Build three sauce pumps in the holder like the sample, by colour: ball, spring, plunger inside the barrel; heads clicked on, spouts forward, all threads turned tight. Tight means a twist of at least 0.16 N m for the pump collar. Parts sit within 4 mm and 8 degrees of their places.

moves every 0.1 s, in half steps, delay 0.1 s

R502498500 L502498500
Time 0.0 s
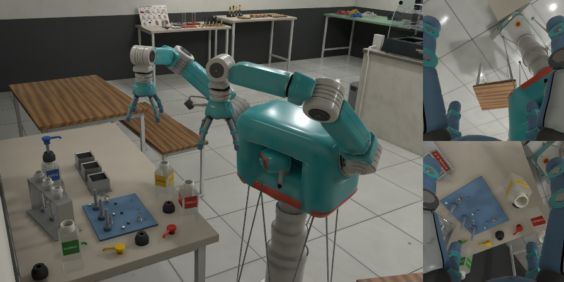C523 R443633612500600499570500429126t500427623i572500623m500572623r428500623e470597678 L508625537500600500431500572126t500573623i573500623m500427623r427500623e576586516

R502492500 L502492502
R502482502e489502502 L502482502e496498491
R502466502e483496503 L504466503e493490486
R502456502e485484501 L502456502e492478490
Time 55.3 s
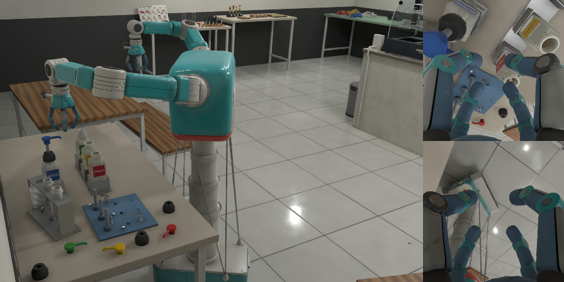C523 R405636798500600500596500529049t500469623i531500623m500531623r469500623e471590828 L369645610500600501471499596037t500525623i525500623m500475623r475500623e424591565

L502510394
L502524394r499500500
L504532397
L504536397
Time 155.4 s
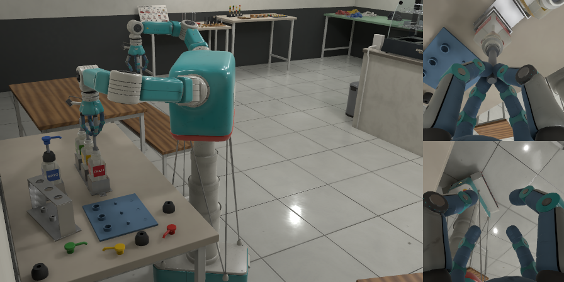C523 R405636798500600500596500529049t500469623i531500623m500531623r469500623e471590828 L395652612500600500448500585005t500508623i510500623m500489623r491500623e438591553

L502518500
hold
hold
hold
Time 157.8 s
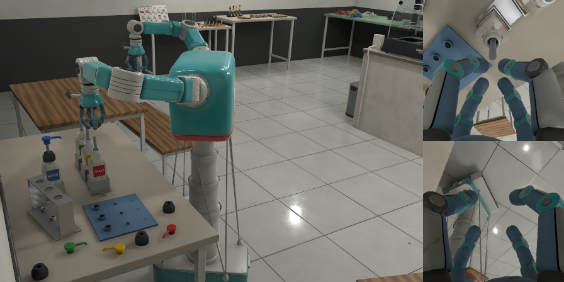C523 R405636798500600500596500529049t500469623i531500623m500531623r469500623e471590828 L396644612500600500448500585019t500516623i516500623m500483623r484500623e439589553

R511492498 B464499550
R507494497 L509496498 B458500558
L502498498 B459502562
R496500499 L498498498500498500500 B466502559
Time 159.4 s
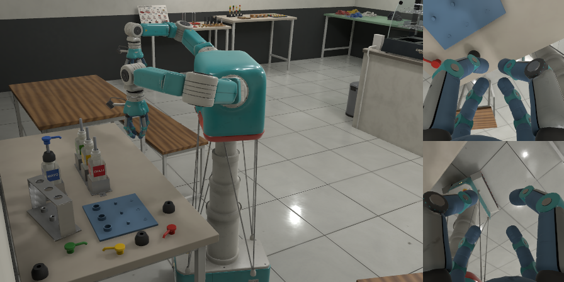C523 R407636777500600500587500549049t500469623i531500623m500531623r469500623e465590820 L438644593500600500430500572019t500516623i516500623m500483623r484500623e494589546

L525542485500480500500
L535556478500474500500t500504500i504500500m500496500r496500500
L542564476500470500500t500504500i505500500m500495500r495500500
L542568476500468502500t500504500
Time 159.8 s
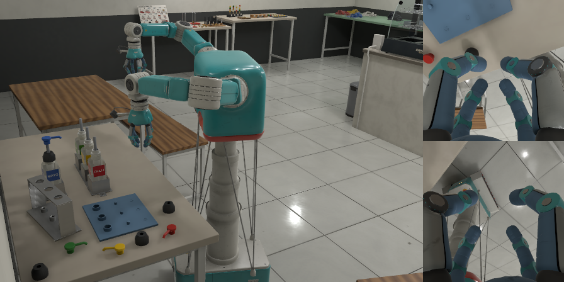C523 R407636777500600500587500549049t500469623i531500623m500531623r469500623e464590820 L443653590500600500421500562026t500520623i520500623m500481623r481500623e499591543

L542570476500468502500t500505500i506500500m500494500r494500500
L542568476500468500500
L542568476500468500500t500505500i506500500m500494500r494500500
L540568473500468500500
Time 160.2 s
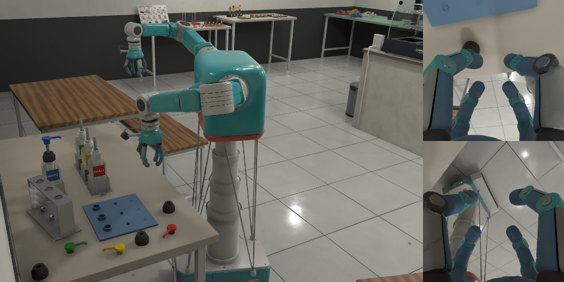C523 R407636777500600500587500549049t500469623i531500623m500531623r469500623e465590820 L452668584500600500409500541037t500525623i525500623m500475623r475500623e507595541

L542568474500468500500t500506500i506500500m500494500r494500500
L542566476498468500500t500504500m500496500r496500500
L542566476498470500500t500506500i506500500m500494500r494500500
L537564477500472502500r496500500
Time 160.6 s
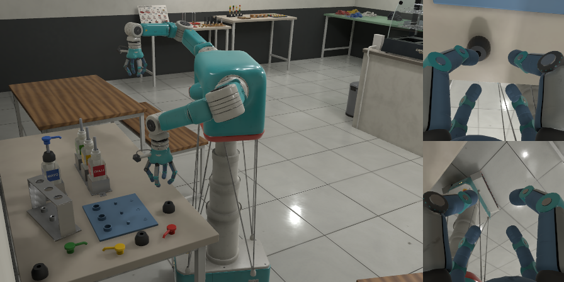C523 R407636777500600500587500549049t500469623i531500623m500531623r469500623e465590820 L460684579500600500402500517048t500531623i531500623m500469623r469500623e512598539

L526550483500480502500t500504500i504500500m500496500r496500500
L516532491500488500500
L507514497
hold
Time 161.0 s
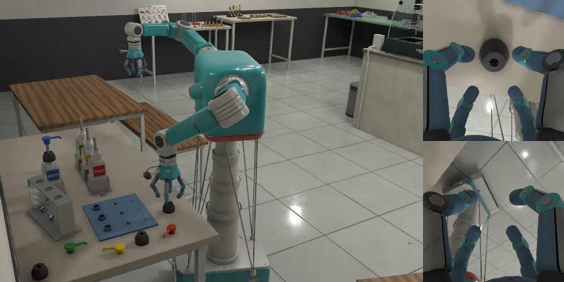C523 R407636777500600500587500549049t500469623i531500623m500531623r469500623e465590820 L466694575500600500400500503056t500535623i535500623m500465623r465500623e514601539

L500498500
hold
hold
hold
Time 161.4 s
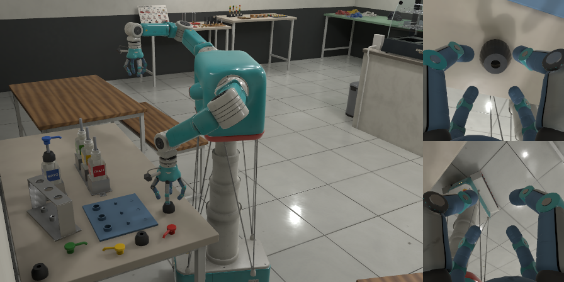C523 R407636777500600500587500549049t500469623i531500623m500531623r469500623e465590820 L466696575500600500400500501058t500536623i536500623m500464623r465500623e514601539

L499508504
L499522506e480508500
L499536504e476516499
L500540500t500496500i496500500m500505500r504500500
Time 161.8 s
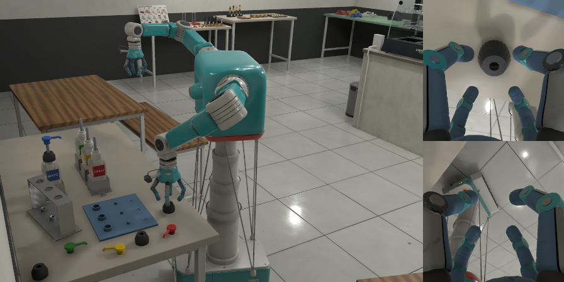C523 R407636777500600500587500549049t500469623i531500623m500531623r469500623e465590820 L466698576500600500400500501058t500536623i536500623m500464623r464500623e512602539

L502538500t500495500r505500500
L502528500i496500500m500506500r505500500
L502514500t500495500i496500500m500506500r505500500
Lt500495500i496500500m500506500r505500500
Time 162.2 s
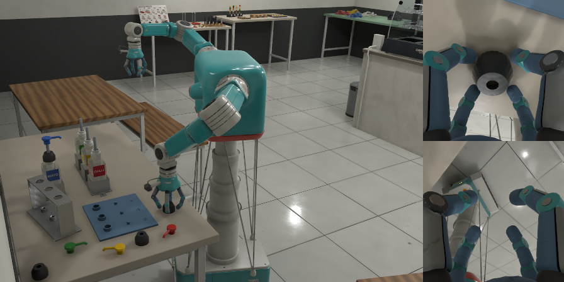C523 R407636777500600500587500549049t500469623i531500623m500531623r469500623e465590820 L466706576500600500400500501049t500532623i533500623m500469623r468500623e508607539

Lt500495500i496500500m500506500r505500500
Lt500495500i496500500m500506499r505500500
Lt500501500i496500500m500501499r505500500
Lt500501500i496500500r501500500
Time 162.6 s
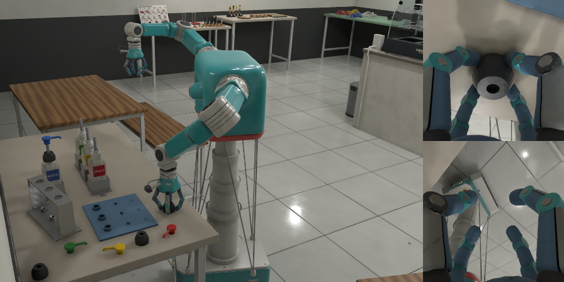C523 R407636777500600500587500549049t500469623i531500623m500531623r469500623e465590820 L466707576500600500400500501040t500527623i529500623m500473624r473500623e508607539

L500496500t500494498i494500498m500509497r507500497
L500484500t500488496i486500495m500517494r515500494
L500472502t500484494i480500492m500523491r521500491
L491458506500492500500
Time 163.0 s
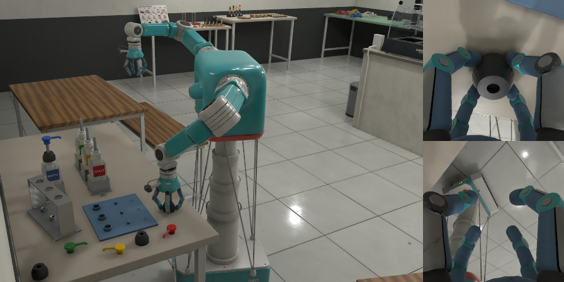C523 R407636777500600500587500549049t500469623i531500623m500531623r469500623e465590820 L466706576500600500400500501039t500527623i527500623m500475623r475500623e509606539

L475448511500480500500i481500492m500521491
L453442523500464502500
L434438534500450502500
L423434540500440500500
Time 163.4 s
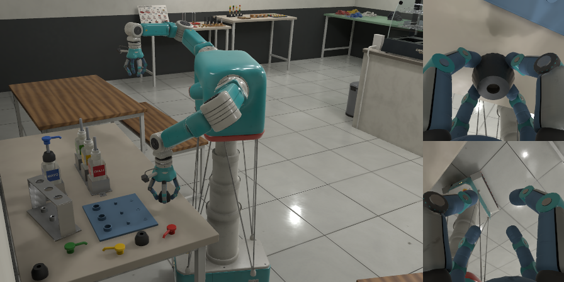C523 R407636777500600500587500549049t500469623i531500623m500531623r469500623e465590820 L460696578499600500401499487038t500526623i527500623m500475623r475500623e508603539

L420432541500438500500
L420432543500436500500e433492519
L420432543500436500500e430488525
L419430541500436502500e431488529
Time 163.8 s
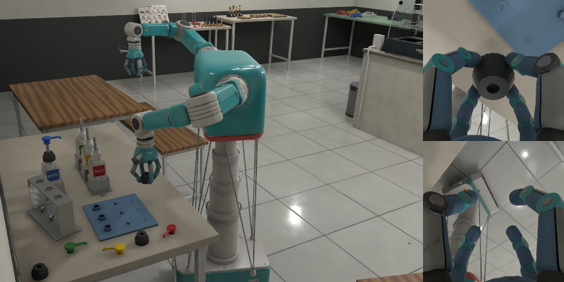C523 R407636777500600500587500549049t500469623i531500623m500531623r469500623e465590820 L444682587500600500417500445038t500526623i527500623m500475623r475500623e495603542

L420430541500438502500
L420430541500438502500
L420432541500436500500
L419432541500436500500
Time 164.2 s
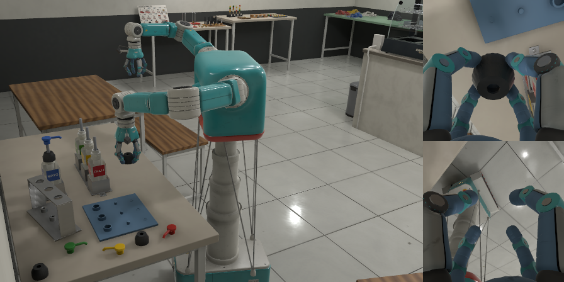C523 R407636777500600500587500549049t500469623i531500623m500531623r469500623e465590820 L426667596500600500451499413038t500526623i527500623m500475623r475500623e480600550

L420432541500436502500
L420430541500436502500
L423436540500438502500
L430454537500444502500
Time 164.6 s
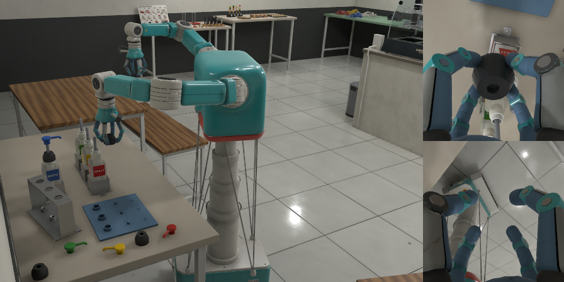C523 R407636777500600500587500549049t500469623i531500623m500531623r469500623e465590820 L411654604500600500491500400038t500526623i527500623m500475623r475500623e466596561

L441474531500452502500
L462498519500470502500
L482512509500486502500
L496512501
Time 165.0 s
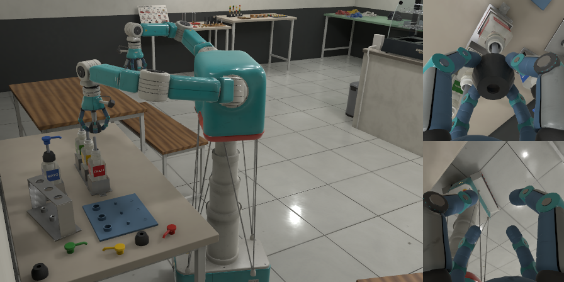C523 R407636777500600500587500549049t500469623i531500623m500531623r469500623e465590820 L396647612500600499531499405038t500526623i527500623m500475623r475500623e457595572

L500502500500498500500
L502498500
hold
hold
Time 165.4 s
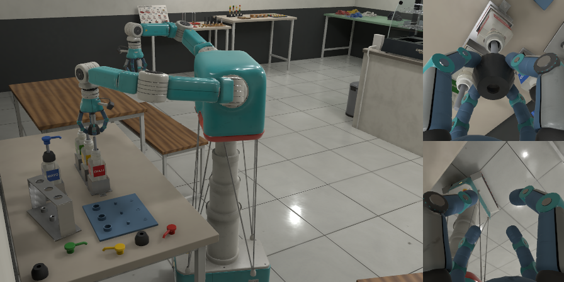C523 R407636777500600500587500549049t500469623i531500623m500531623r469500623e465590820 L395649613500600499533499406038t500526623i527500623m500475623r475500623e456596573

L502508498
L504520499
L505530497e501508496
L503534496
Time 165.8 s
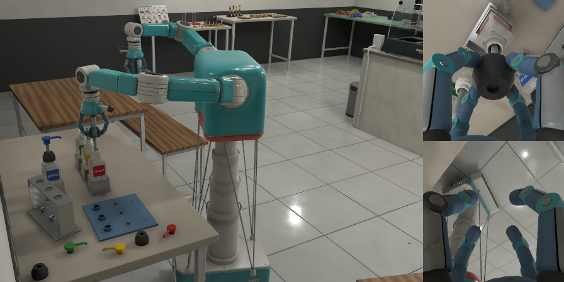C523 R407636777500600500587500549049t500469623i531500623m500531623r469500623e465590820 L395652613500600499533499406038t500526623i527500623m500475623r475500623e456597573

L502532498
L502530500
L502536500m501521490r518500492
L502544500
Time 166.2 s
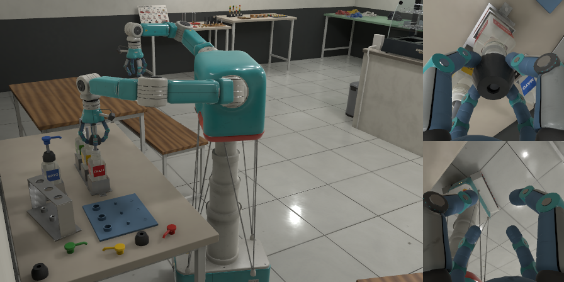C523 R407636777500600500587500549049t500469623i531500623m500531623r469500623e465590820 L395660612500600499533500406038t500526623i527500623m500475623r475500623e456599572

L502540500
L502530500
L502522500
L502518500
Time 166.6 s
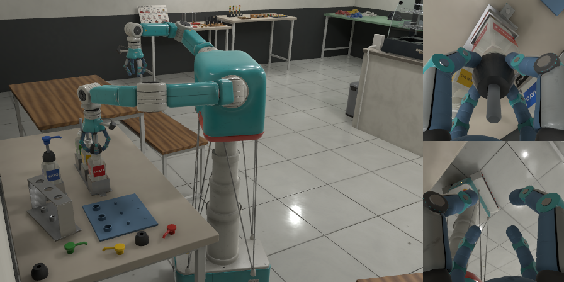C523 R407636777500600500587500549049t500469623i531500623m500531623r469500623e465590820 L395668612500600499533500406037t500526623i526500623m500475623r475500623e455604572

hold
hold
L502500500
hold
L502500500500506500500t500484493i480500492m501523489r520500491
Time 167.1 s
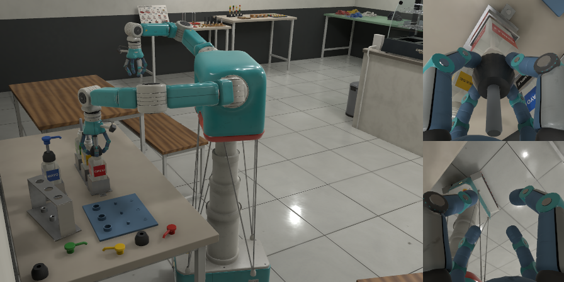C523 R407636777500600500587500549049t500469623i531500623m500531623r469500623e465590820 L395670612500600499533500406037t500526623i526500622m500475623r475500623e455605572

L502500500500530500500t500483493i479500491m501524488r521500491
L502500500500558500500m501524488
L500500500500584500500m501524488
L500500500500600498500
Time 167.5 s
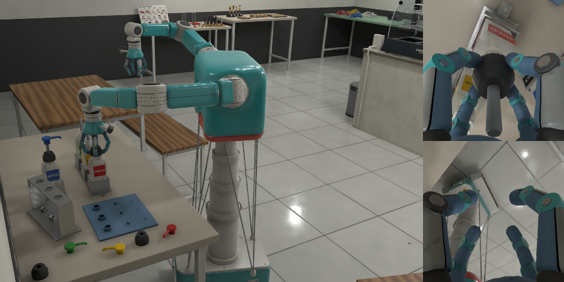C523 R407636777500600500587500549049t500469623i531500623m500531623r469500623e465590820 L395670612500600499512499401037t500526623i526500622m500475623r475500623e455605572

L500500500500608498500
L502500502500610498500
L502500502500610500500
L500500502500610500500
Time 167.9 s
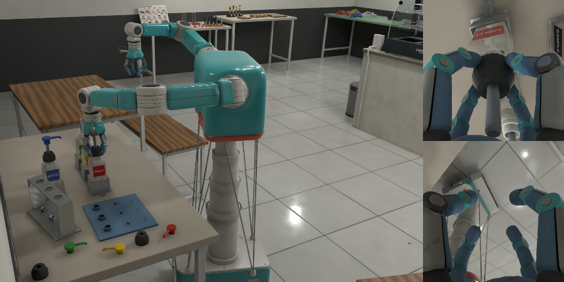C523 R407636777500600500587500549049t500469623i531500623m500531623r469500623e465590820 L395670612500600500440500420037t500526623i526500622m500475623r475500623e455606572

L500500502500610498500
L500500502500610498500
L502500502500610500500
L502500502500610500500
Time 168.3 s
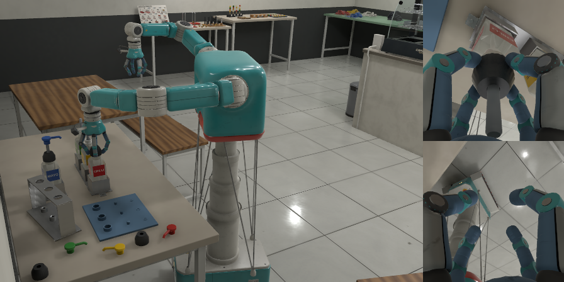C523 R407636777500600500587500549049t500469623i531500623m500531623r469500623e465590820 L395670612500600500401500487037t500526623i526500622m500475623r475500623e455607572

L502502502500610498500
L502500502500610498500
L502500502500610498500m501525488
L502500500500610498500m501525488
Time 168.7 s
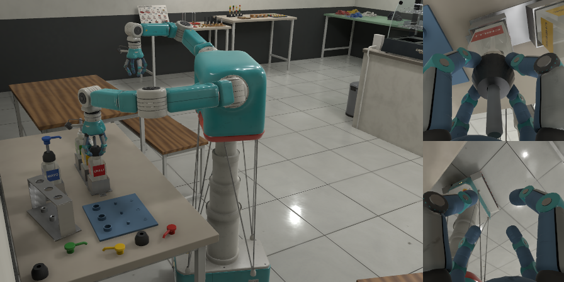C523 R407636777500600500587500549049t500469623i531500623m500531623r469500623e465590820 L395670612500600500422500563037t500526623i526500622m500475623r475500623e455608572

L502500502500610500500m501525488
L502500502500610500500m501525488
L502500500500610498500m501525488
L502502500500610498500m501525488e500500500
